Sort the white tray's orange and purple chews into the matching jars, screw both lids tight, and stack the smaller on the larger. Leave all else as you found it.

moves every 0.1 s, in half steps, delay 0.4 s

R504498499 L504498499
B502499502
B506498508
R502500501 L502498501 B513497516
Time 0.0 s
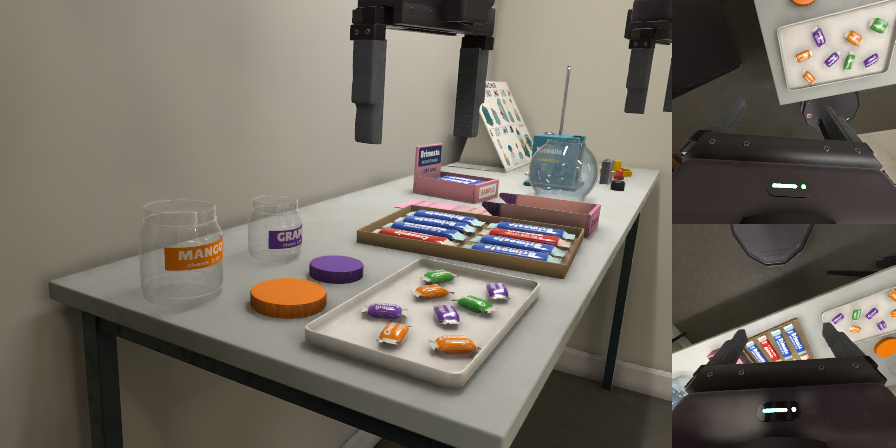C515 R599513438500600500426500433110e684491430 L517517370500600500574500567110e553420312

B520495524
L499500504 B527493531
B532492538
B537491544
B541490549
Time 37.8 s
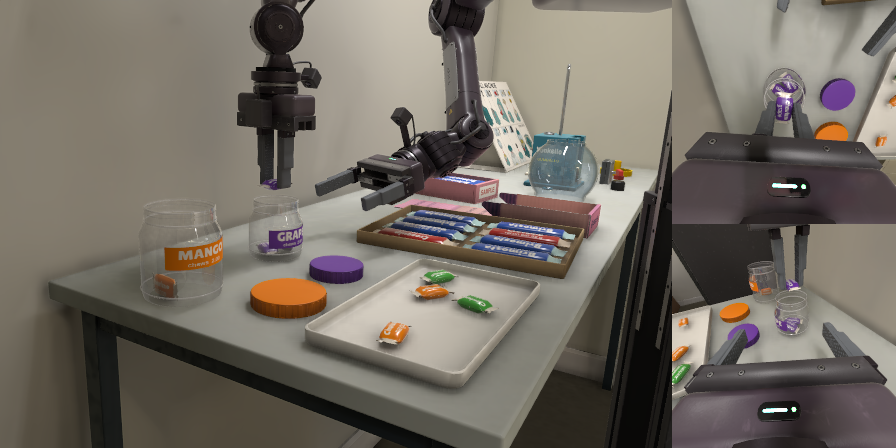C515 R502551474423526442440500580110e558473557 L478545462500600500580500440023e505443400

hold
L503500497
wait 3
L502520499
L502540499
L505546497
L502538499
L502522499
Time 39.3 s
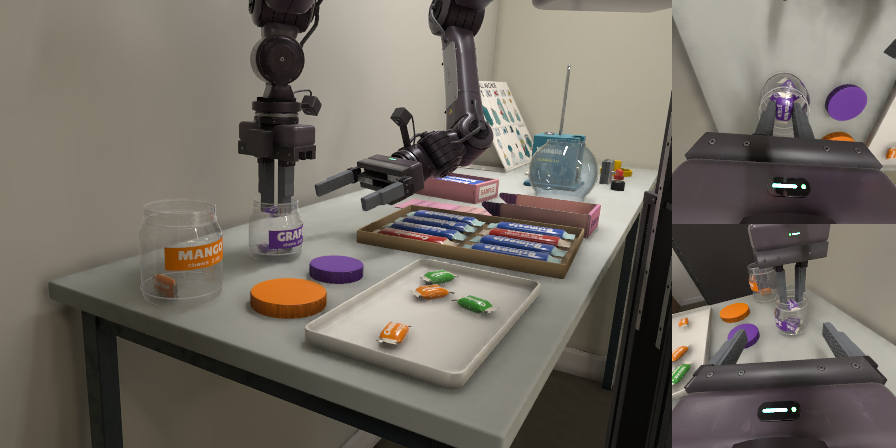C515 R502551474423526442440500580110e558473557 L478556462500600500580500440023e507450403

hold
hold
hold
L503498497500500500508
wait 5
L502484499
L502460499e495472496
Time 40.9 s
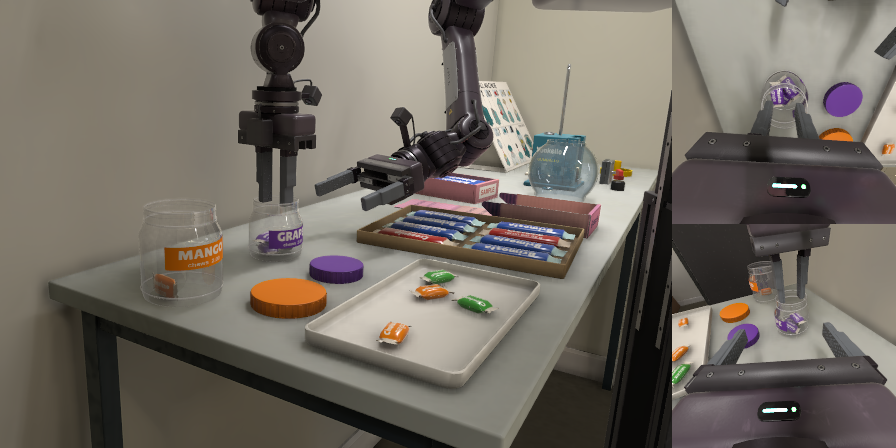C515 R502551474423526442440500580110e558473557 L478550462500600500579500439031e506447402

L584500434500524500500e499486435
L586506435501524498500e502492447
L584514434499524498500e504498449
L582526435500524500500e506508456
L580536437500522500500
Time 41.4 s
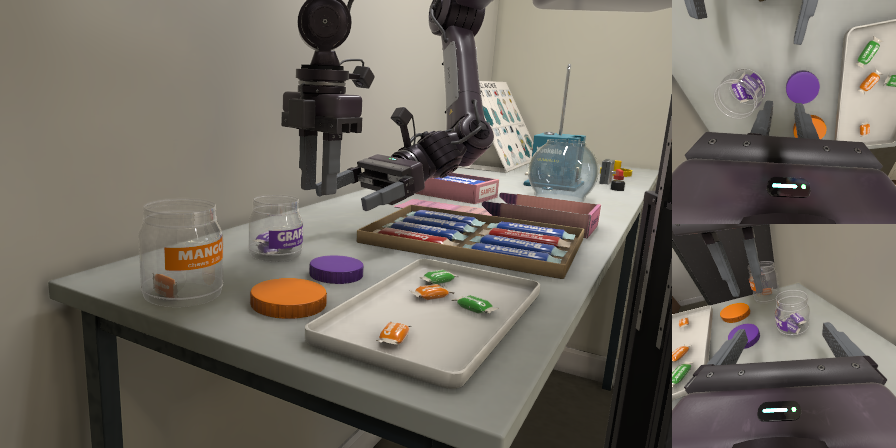C515 R502551473423526442440500580110e558473557 L497544447499600500568500427031e503440384

L577542440501522498500
L572548443500522500500
L561544452500520500500
L545534465500514500500e512536472
L527520478500508500500e512532472
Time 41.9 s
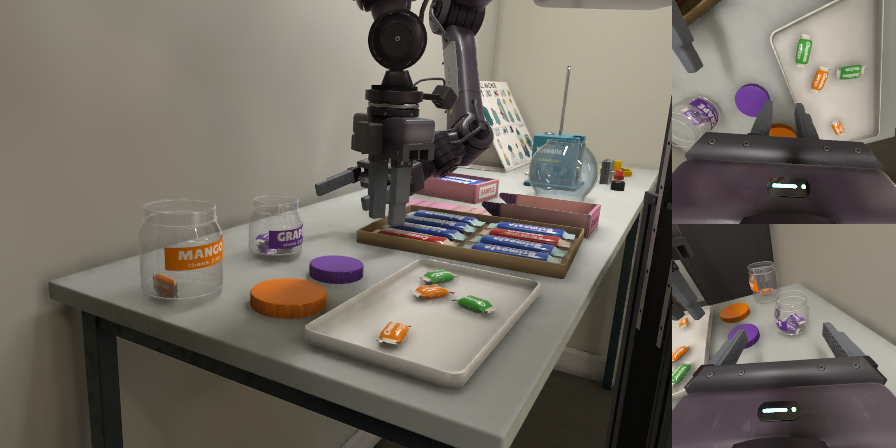C515 R502551474423526442440500580110e558473556 L519551430500600500550500413031e504440370

L513508489
hold
hold
hold
hold
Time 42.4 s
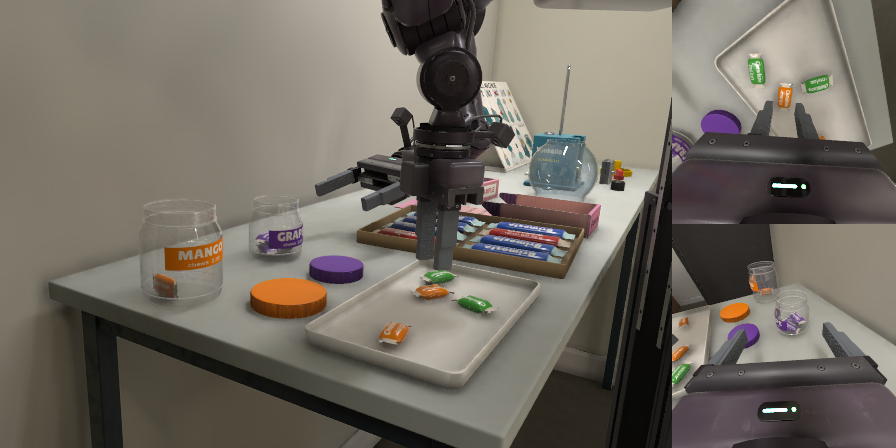C515 R502551474423526442440500580110e558473557 L531560420500600500538500407031e507449363

hold
L500500500
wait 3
L503520497500502500500
L503540497e509534498
L502544499e515546492
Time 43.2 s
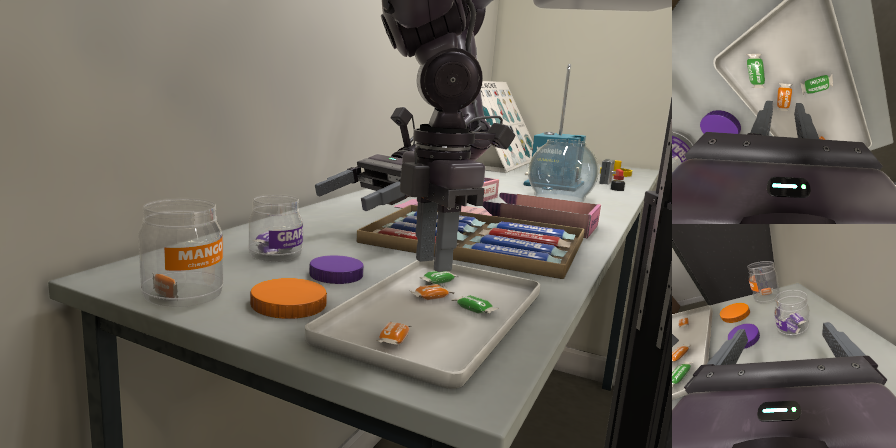C515 R502551474423526442440500580110e558473557 L531560420500600500538500407031e507449363

L502536499500500500500e512536495
L501522498
hold
hold
hold
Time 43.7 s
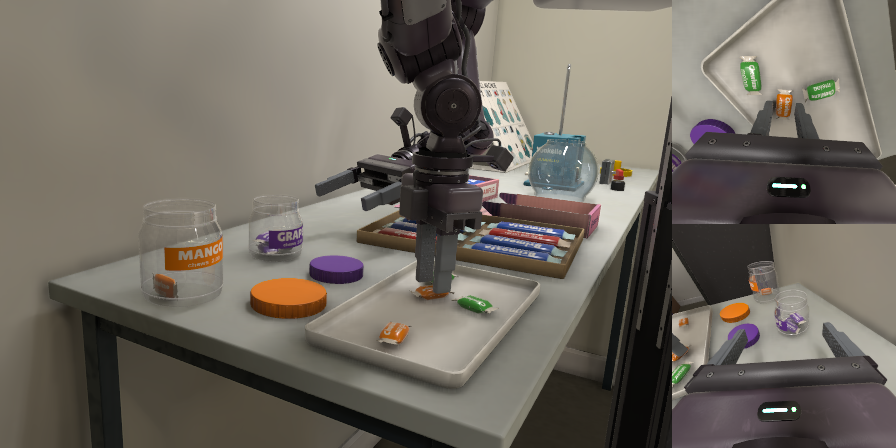C515 R502551474423526442440500580110e558473557 L531568420500600500537500407031e509456362

hold
L502498499500500500490
hold
hold
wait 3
L501496498
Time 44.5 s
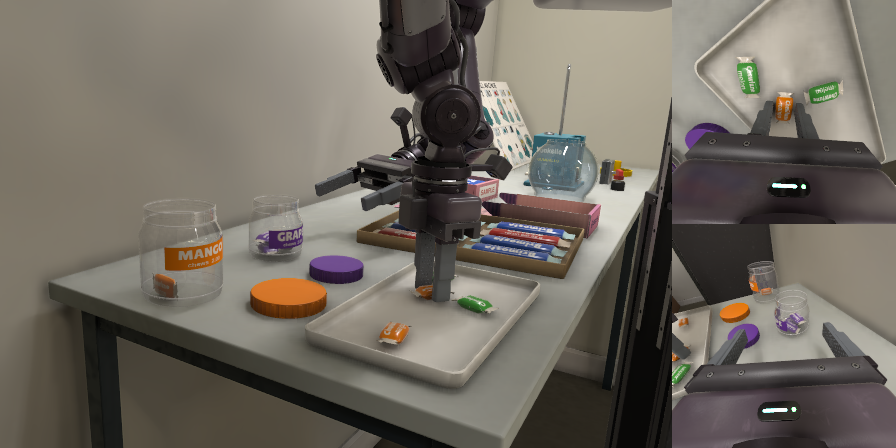C515 R502551474423526442440500580110e558473557 L531570420500600500537500407031e509458362

L501476498
L499450498
L478432498500496500500
L453426497500492500500
L432430498500488500500
L418440496500486500500
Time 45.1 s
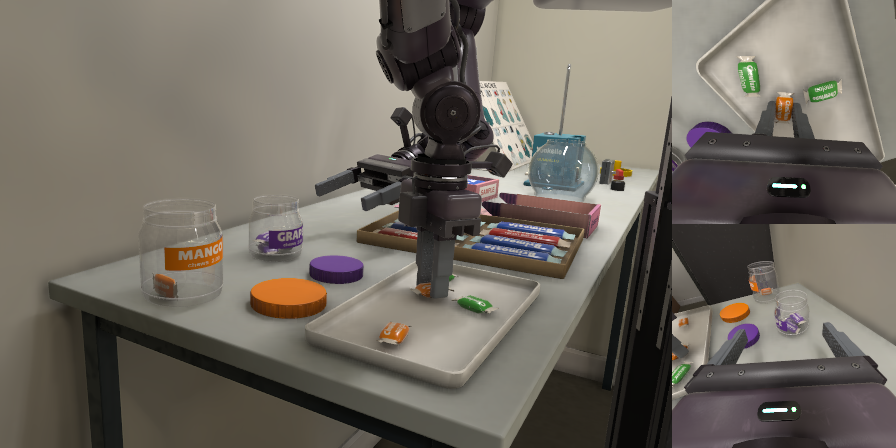C515 R502551474423526442440500580110e558473557 L531568420500600500537499407023e509457362

L412446497500484500500e499454487
L409450498500484500500e498456493
L405458497500484500500
L404468496500484500500
L400480495500484500500
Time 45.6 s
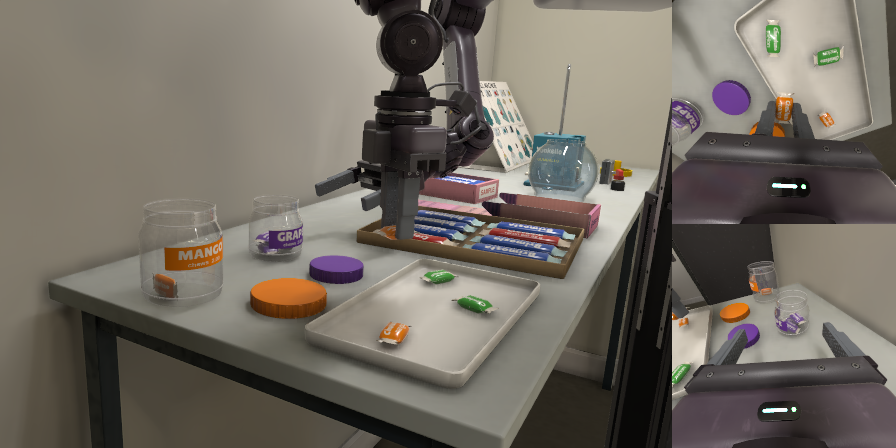C515 R502551474423526442440500580110e558473557 L516550420500600500544500410023e509444356

L398490495499486502500
L399496497499486502500
L399498497499484502500e483500545
L399500497500484500500e488502553
L404498496502486501500e485508554
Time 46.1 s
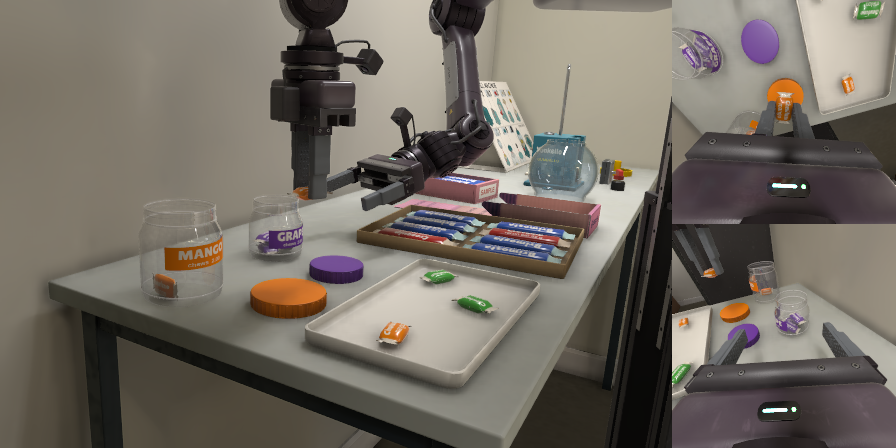C515 R502551474423526442440500580110e558473557 L490540419501600500558499418023e508437356

L426500496501490502500
L451498497499492502500
L476496498499496502500
hold
hold
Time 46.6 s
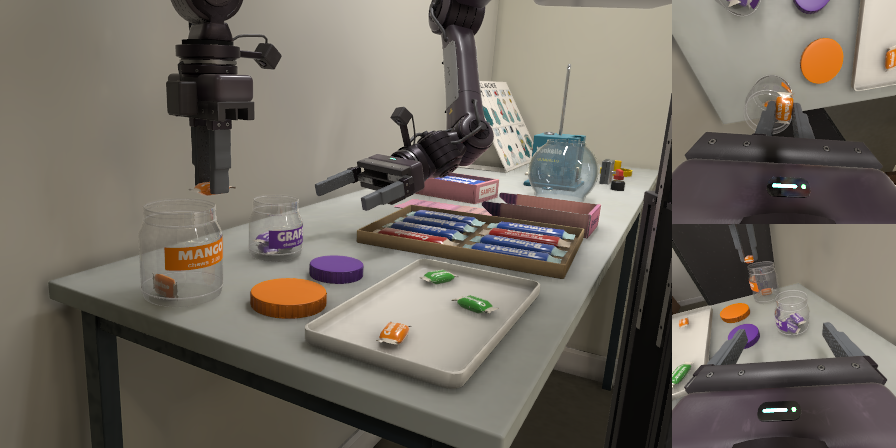C515 R502551473423526442440500580110e558473556 L461540418501600500569499427023e504437368

hold
hold
hold
L503524497
L503548497
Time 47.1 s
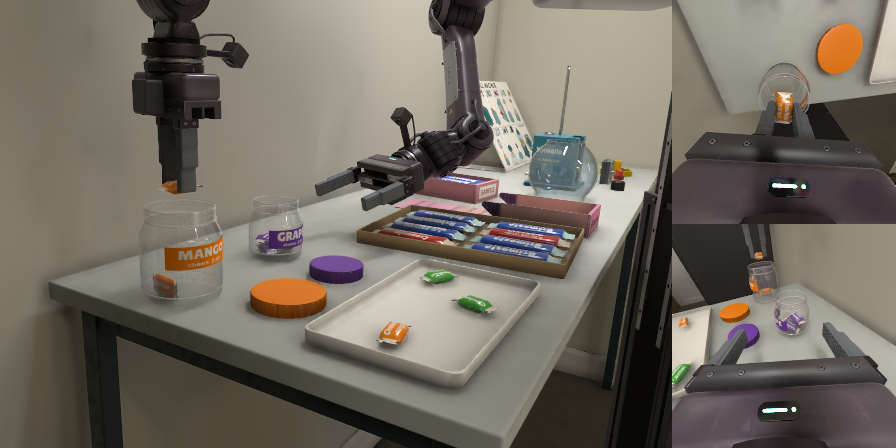C515 R502551474423526442440500580110e558473557 L454539418500600500571500430023e504438372

L505566497
L502568499
L502560499
L502546499
L502524499
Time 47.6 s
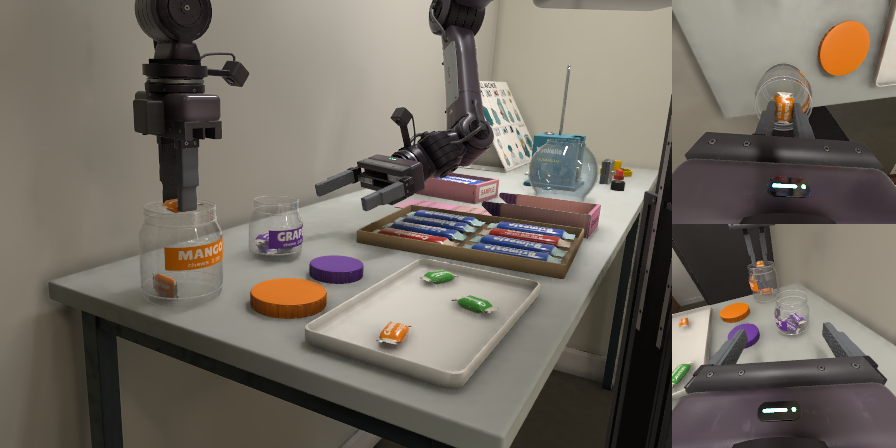C515 R502551474423526442440500580110e558473557 L454546418500600500571500430023e504441374

hold
L502498499
hold
hold
hold
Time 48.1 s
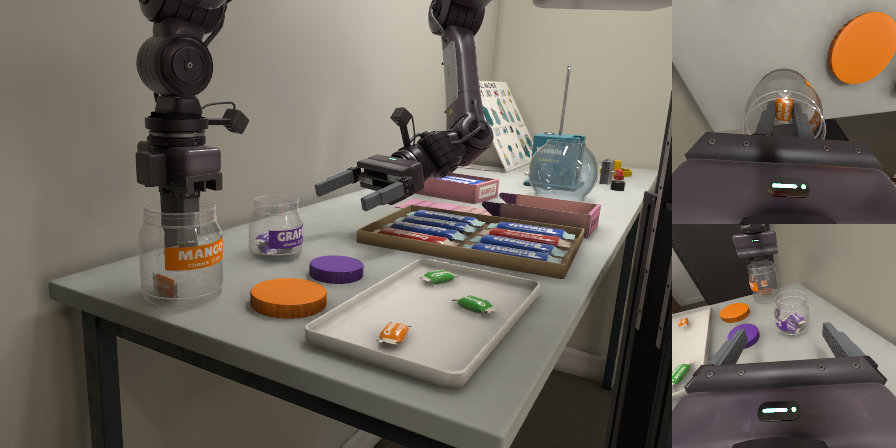C515 R502551474423526442440500580110e558473557 L454559418500600500571500430023e504450378

hold
L505496497
hold
L503498497
hold
hold
L502498499500500500508
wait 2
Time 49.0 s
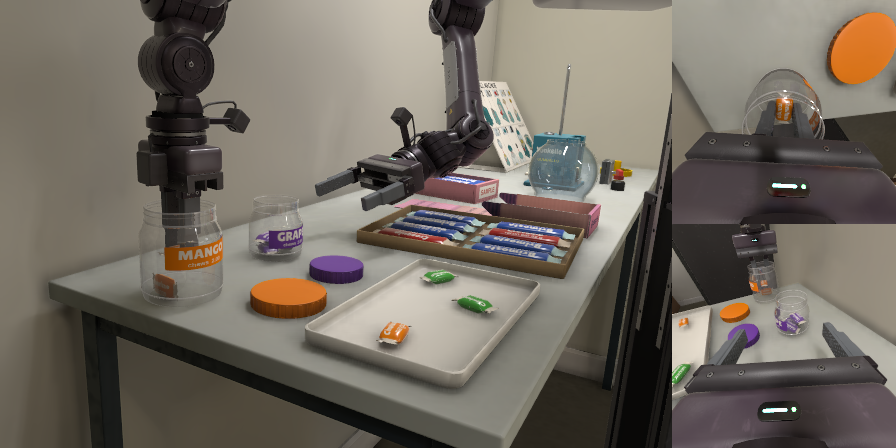C515 R502551474423526442440500580110e558473557 L455559418500600500571500430023e504450378

hold
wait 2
L502486499
L502462499
L503432497
L503408497e496446476
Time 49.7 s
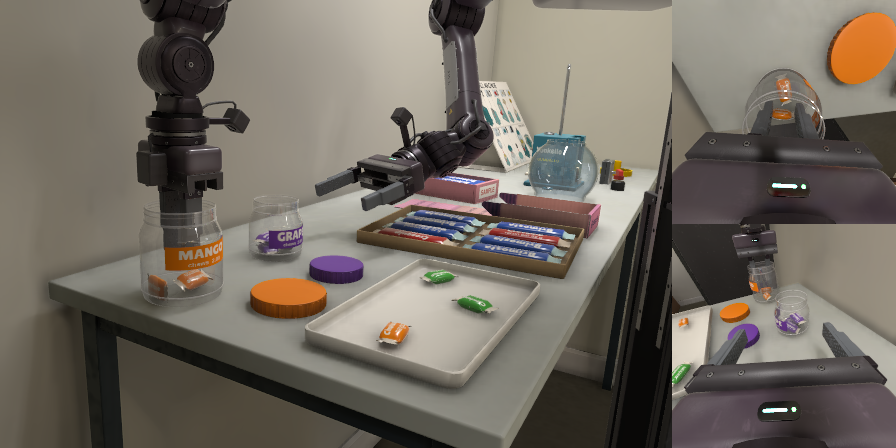C515 R502551474423526442440500580110e558473557 L455559418500600500571500430031e504450378

L522416487500496500500e503448459
L560448471500490500500e510464432
L586478457501484498500e521484417
Re496500499 L596492454501482498500e527494416
L598504452500484500500e529502425
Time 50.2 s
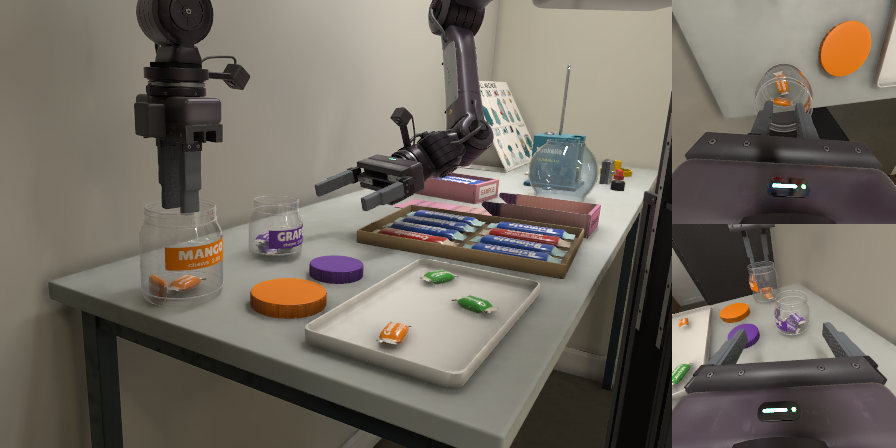C515 R502551474423526442440500580110e558473557 L455543418500600500571500430031e504442373

L598514454500484500500
L595524456501482498500
L593536457501482498500
L588546458500484500500
L586552459500484500500
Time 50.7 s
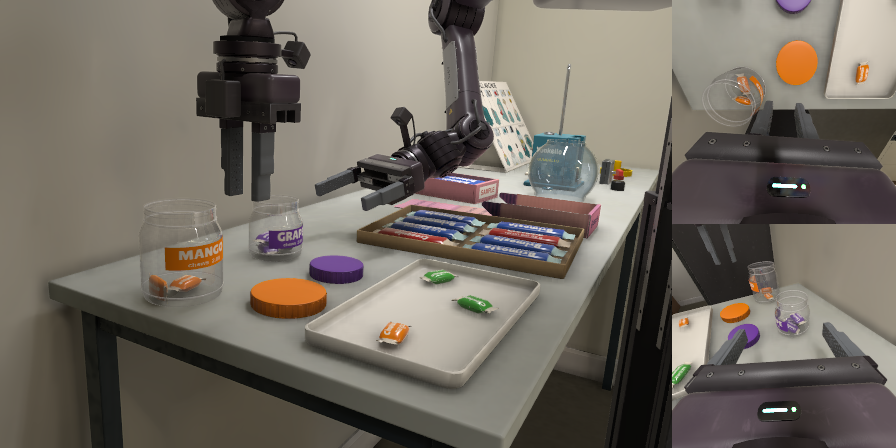C515 R502551473423526442440500580110e558473557 L478539407499600500581500441031e510437351

L583554463501484498500e532526465
L581554462500484500500e532520467
L571546468500486500500
L554534476500488500500
L533520484
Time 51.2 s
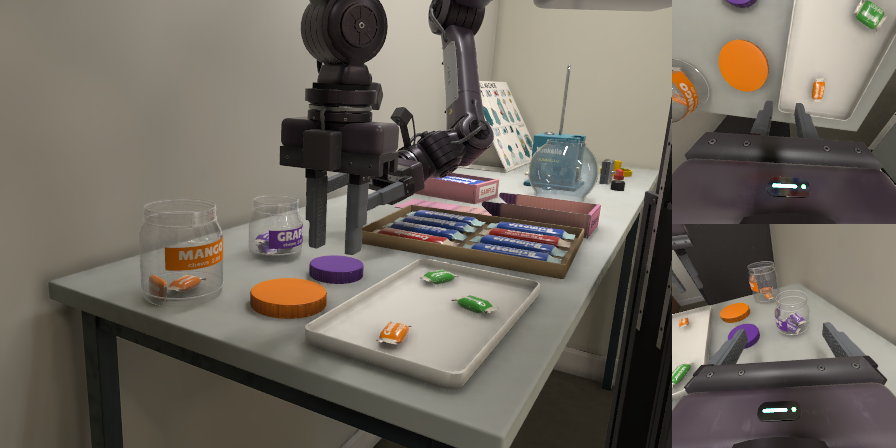C515 R502551473423526442440500580110e558473557 L503551396500600500589500455031e521443336

L514508494500498500500
hold
hold
hold
hold
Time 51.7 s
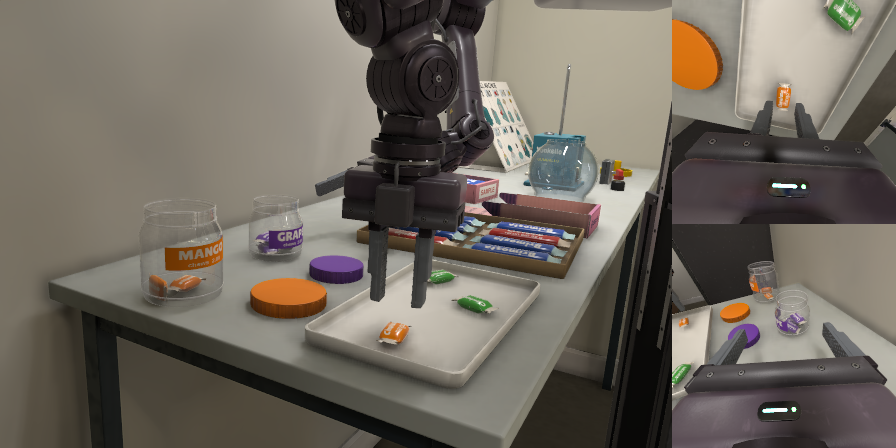C515 R502551473423526442440500580110e558473557 L517560389500600500593500464031e528448329

hold
L499498502
hold
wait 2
L502520499
L502540499500502500500
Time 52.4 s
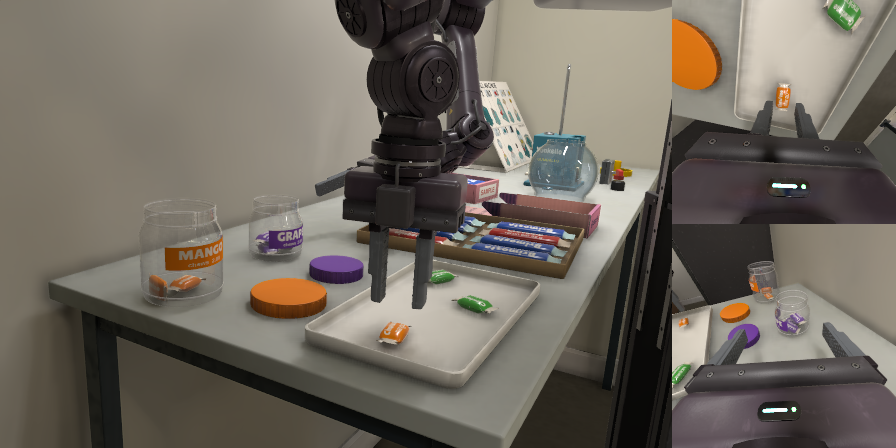C515 R502551473423526442440500580110e558473557 L517560389500600500593500464031e528448329

L502544501
L501536502
L502520501
L502506499
hold
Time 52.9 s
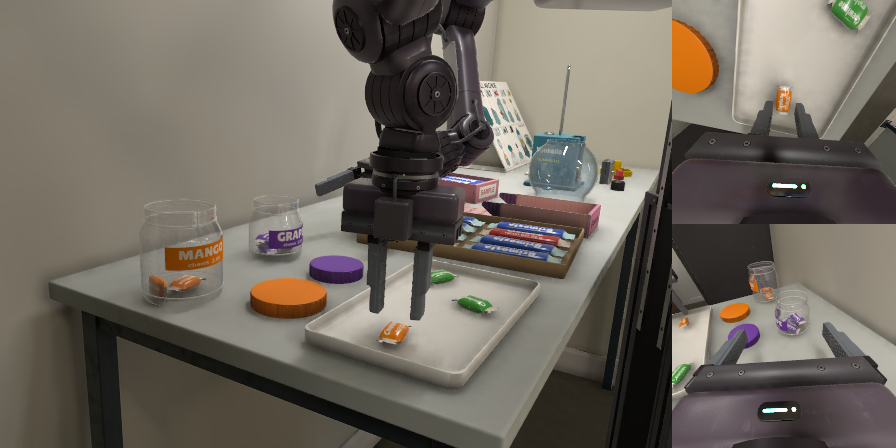C515 R502551473423526442440500580110e558473557 L517565389500600500593500464031e527450330

hold
L502498501500500500490
hold
hold
hold
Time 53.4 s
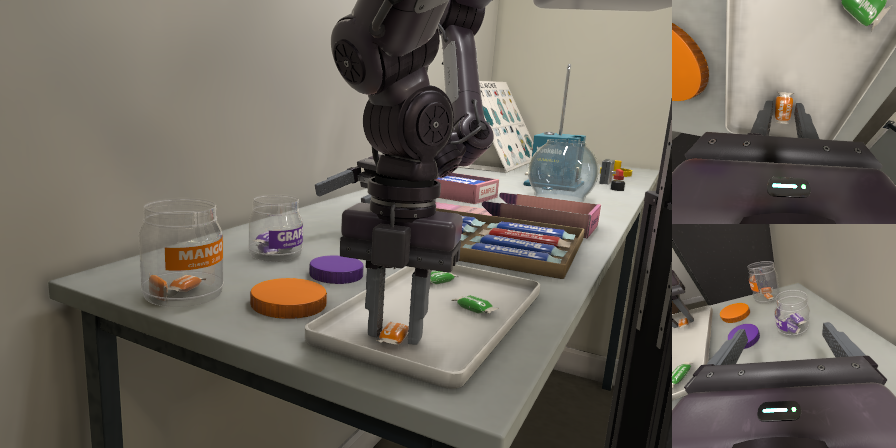C515 R502551473423526442440500580110e558473557 L517570389500600500593500464031e527453332

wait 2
L502486501
L500460500
L488438505500496500500e498466491
L467426516500486500500
L443426528500478500500
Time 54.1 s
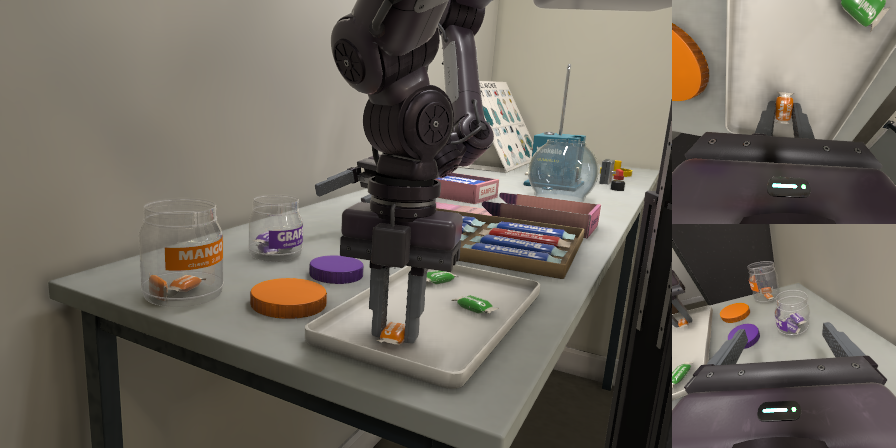C515 R502551473423526442440500580110e558473557 L517570389500600500593500464023e527453332

L426434536500472500500
L419442538500468500500
L416446541500466500500e458478547
L414454543500466500500
L409464544500468500500
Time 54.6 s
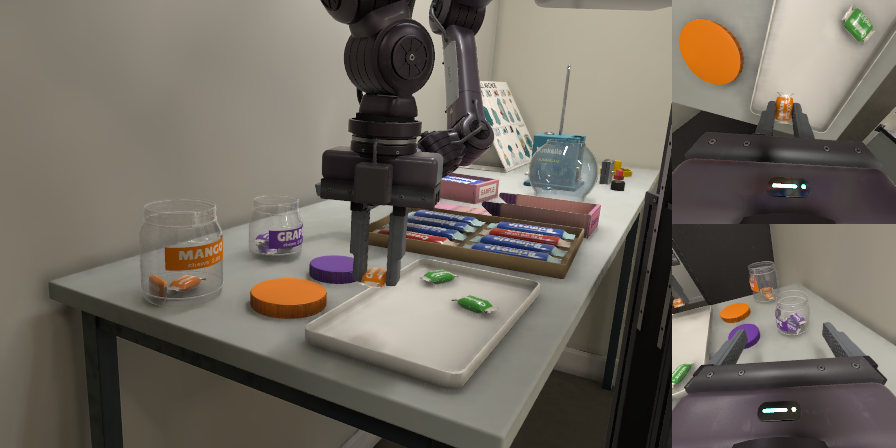C515 R502551473423526442440500580110e558473556 L509554393500600500596500472023e525446331

L407478543500468500500
L405488544500466500500
L405496544500468500500
L405498544499468502500
L419498538499472502500
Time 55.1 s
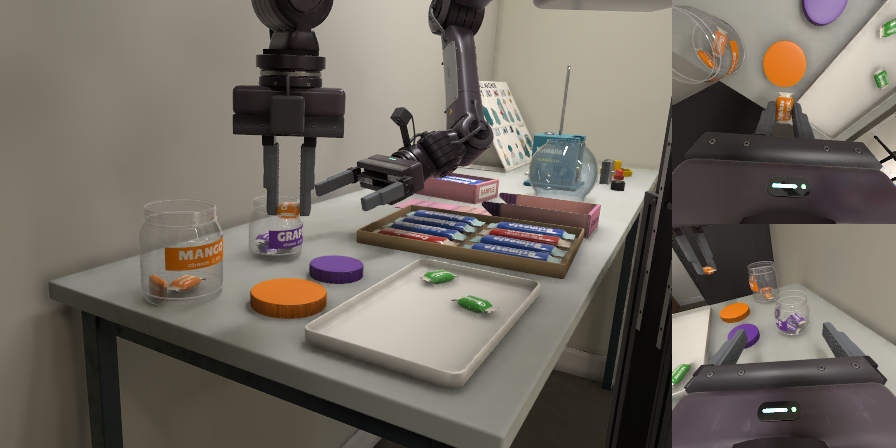C515 R502551473423526442440500580110e558473557 L485541404500600500600500503023e515441344

L443498528499480502500
L465498513499488502500e489496549
L487498503e496496524
hold
hold
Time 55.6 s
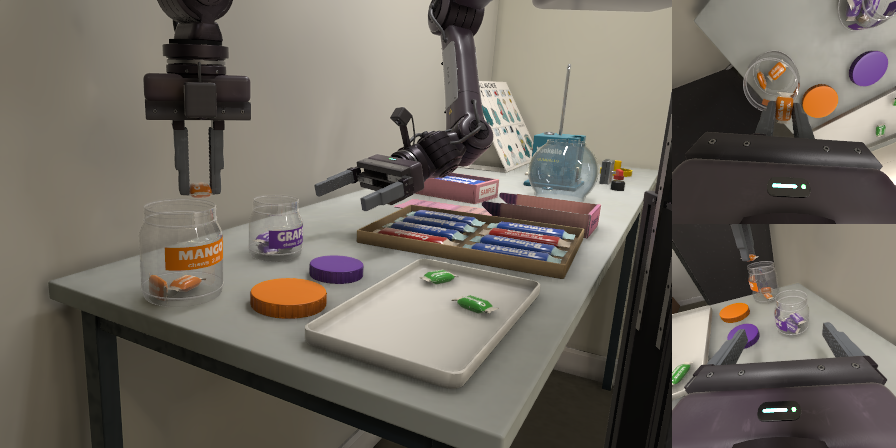C515 R502551474423526442440500580110e558473557 L459540416501600500594499533023e505444365

hold
hold
L502522499
L502548499
L502564499
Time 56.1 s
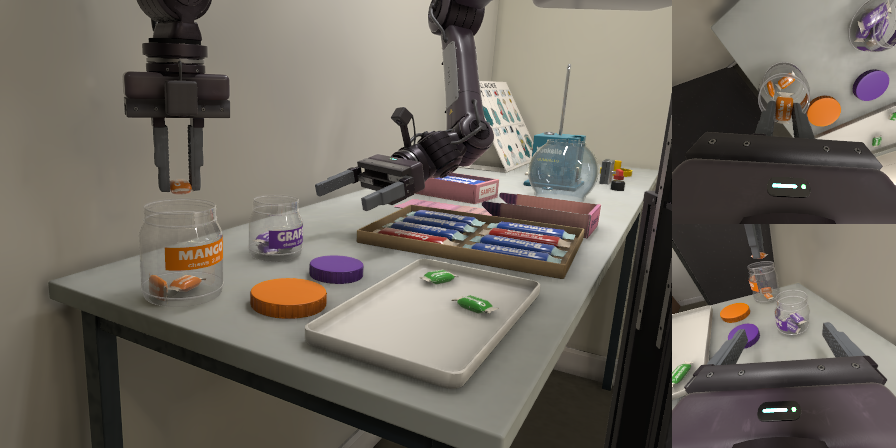C515 R502551473423526442440500580110e558473556 L455539418500600500592500538023e504443371

L502570499
L503562497
L503546497
L502522499
hold
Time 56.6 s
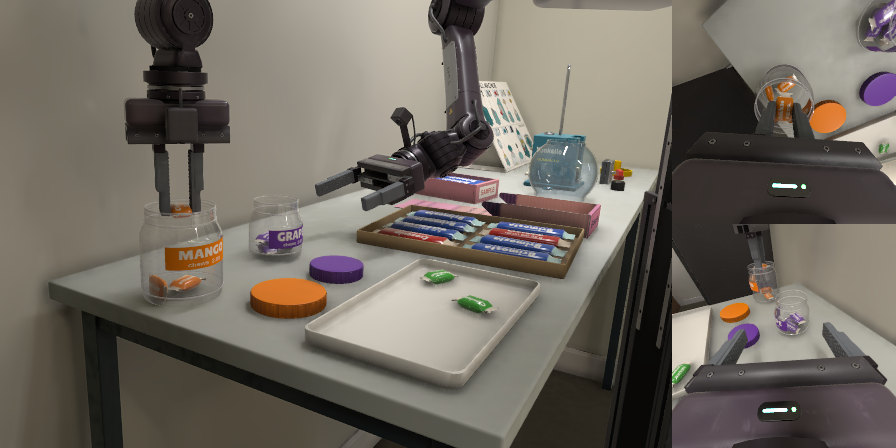C515 R502551474423526442440500580110e558473557 L454548418500600500593500538023e505448373

L502498499
hold
hold
hold
L503498497
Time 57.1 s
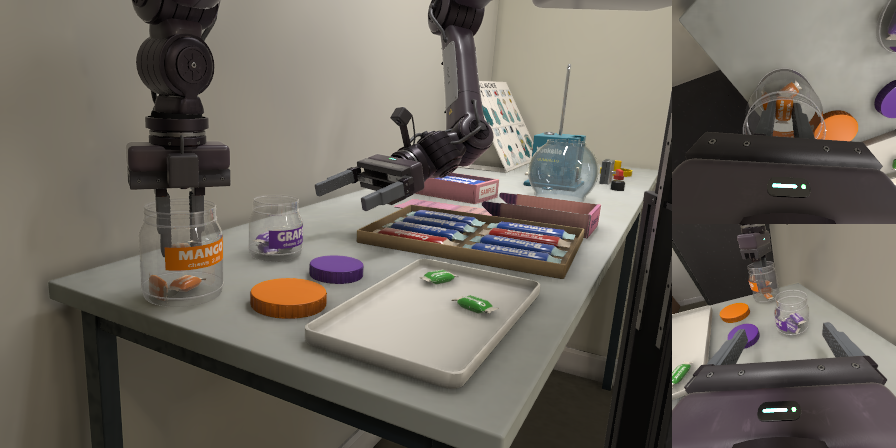C515 R502551474423526442440500580110e558473557 L454559418500600500593500538023e505454377

hold
L505498497
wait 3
L502498499502500501508
hold
L503498497500500500500
hold
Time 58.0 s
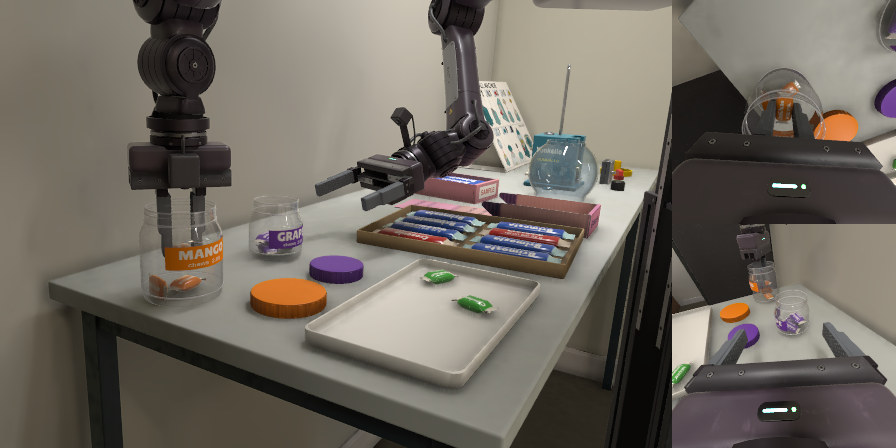C515 R502551474423526442440500580110e558473557 L455559418500600500593500538023e506454377

hold
hold
L502486499
L502464499
L502440499
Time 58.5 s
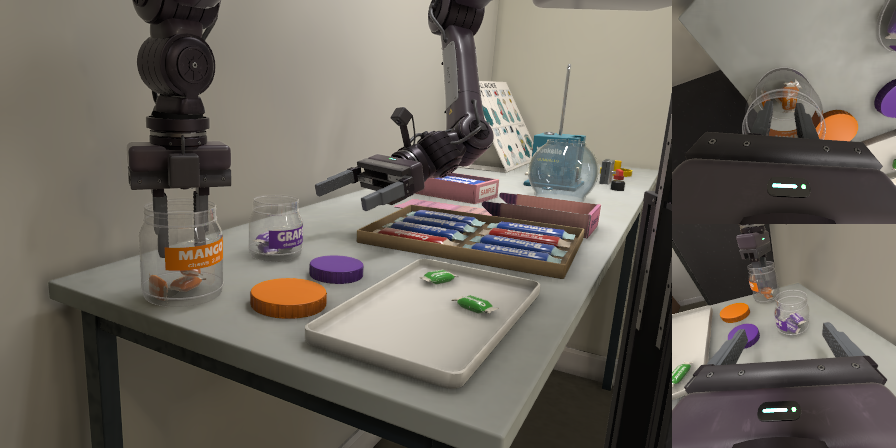C515 R502551474423526442440500580110e558473557 L455559418500600500593500538031e506454376

L503420497e493454481
L503422497
L503438497
L502464499
L502484499
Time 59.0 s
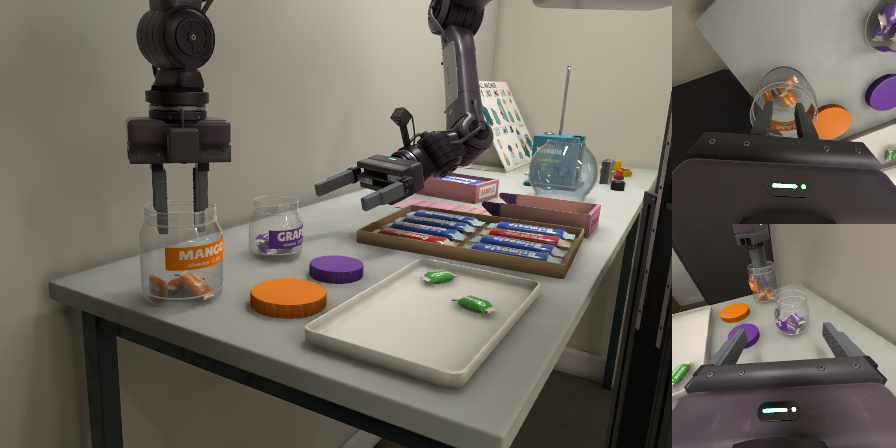C515 R502551474423526442440500580110e558473557 L455550418500600500593500538031e505451373

hold
hold
hold
L522500481500492500540
L544500460500482500540
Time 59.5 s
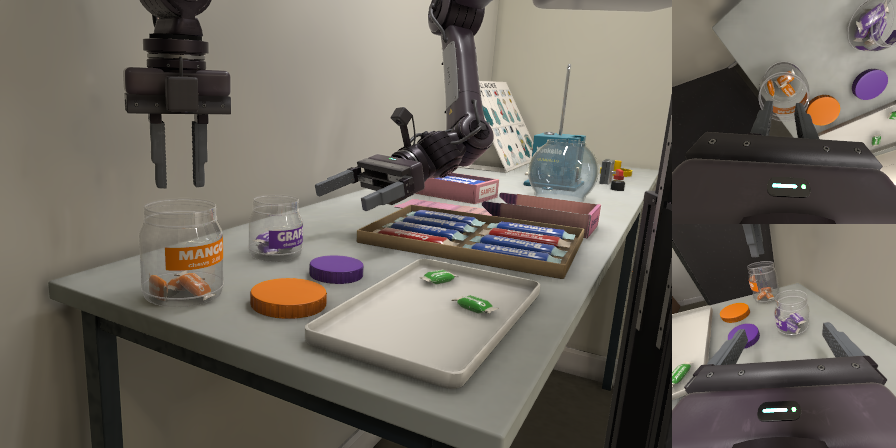C515 R502551474423526442440500580110e558473557 L455538418500600500593500538031e504443370

L566500441500474500540
L579504439500470500540
L581528468500468500540
L578558505500466500540e516536479
L572574526500466500539e508544502
L564576530500470500500e505546512
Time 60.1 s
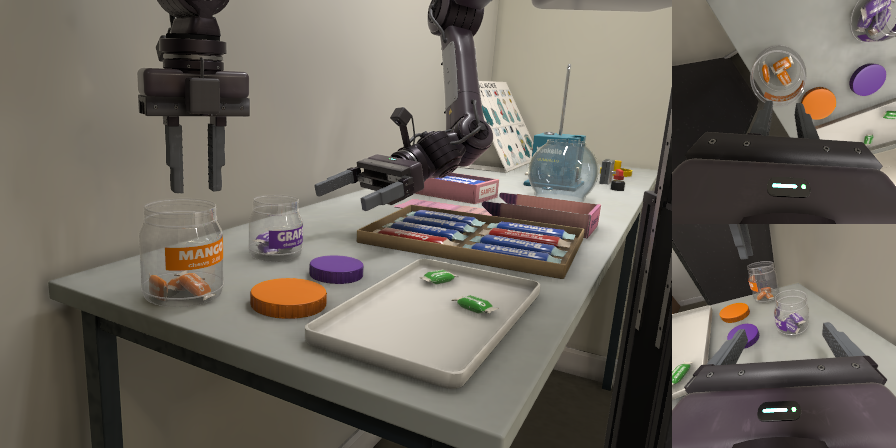C515 R502551474423526442440500580110e558473557 L463538411500600500587500549038e508443358

L549560524501476498500
L536540514502484499500
L519520505502492501500
hold
hold
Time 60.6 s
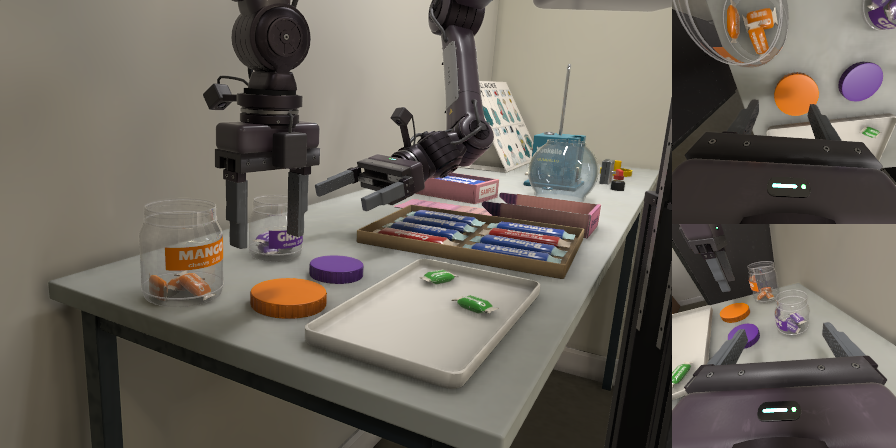C515 R502551474423526442440500580110e558473557 L483554411499600500568501573071e513453351

L502498501500500500500
hold
hold
hold
L501514498
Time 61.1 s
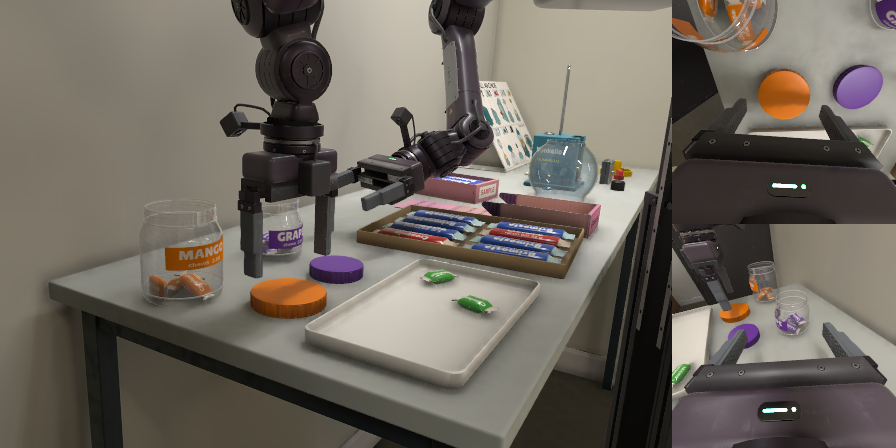C515 R502551473423526442440500580110e558473557 L487559413500600500562500578106e513457352

L501530498
L501540498
L501540498
L502536499
L502526501
L502514499
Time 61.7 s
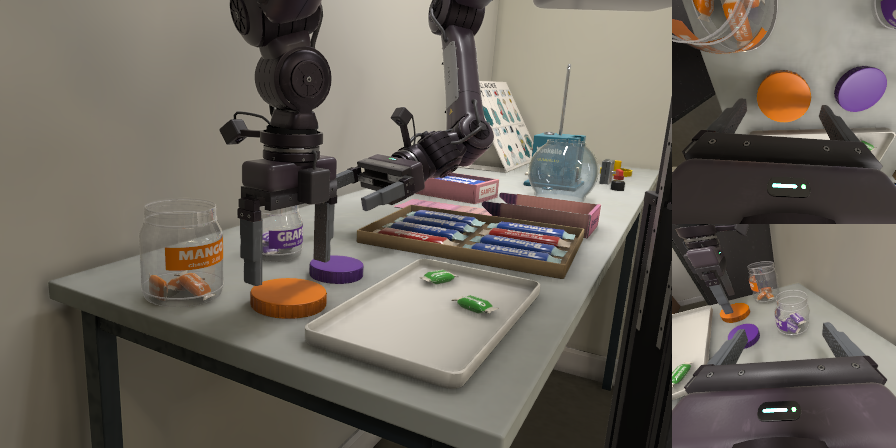C515 R502551473423526442440500580110e558473557 L487563413500600500562500578106e513459353

hold
hold
hold
L501498498500500500477
hold
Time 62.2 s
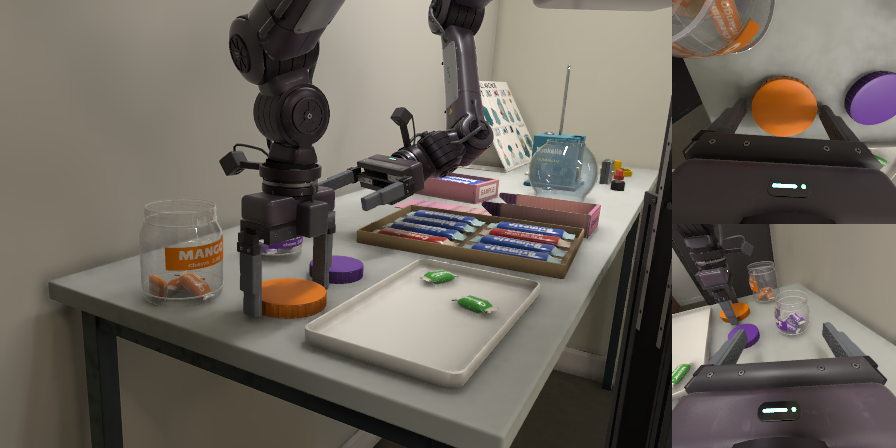C515 R502551474423526442440500580110e558473557 L487571413500600500562500578106e514463355

hold
hold
hold
hold
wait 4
R502492486500502500500 L502488499500500500495
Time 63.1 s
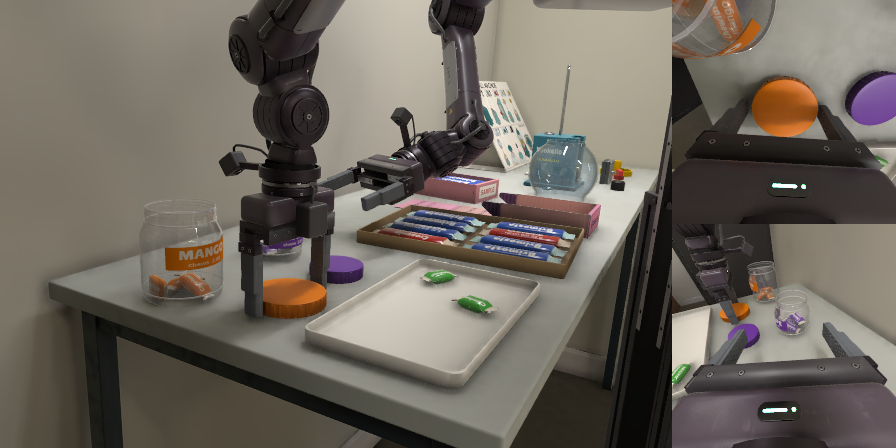C515 R502551474423526442440500580110e558473557 L487571413500600500562500578093e514463355

R502482463502506501500 L502466501
R500470440502512501500 L498442499500496500500e492470492
R497462420500516500500 L494420498500488500500e491460487
R490462408500518500500 L492408500500482500500
R478470405500518500500 L490404499498478499500
R465482408500518500500 L481410503498474499500e484444504
